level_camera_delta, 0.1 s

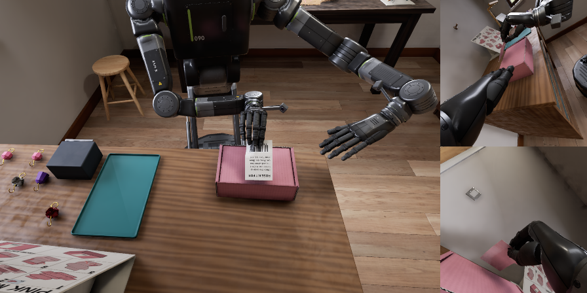R 90 521 488, -9 35 -93, -3 -94 -34, 0, tips 15 43 124, 20 54 125, 4 53 125, -12 49 121, -27 50 110. L 364 586 507, -18 98 -6, 94 19 30, 30, tips 56 -104 75, 27 -144 97, 5 -153 102, -18 -145 97, -40 -123 85. Base. Camera 1454, -3 74 67, 100 4 0

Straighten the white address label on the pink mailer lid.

R498514505500501500501t502518492i500487495m500492496r500500500l500501500 L473497486501505496499t500499500i500500500m500500500r500500500l500500500 B500500500
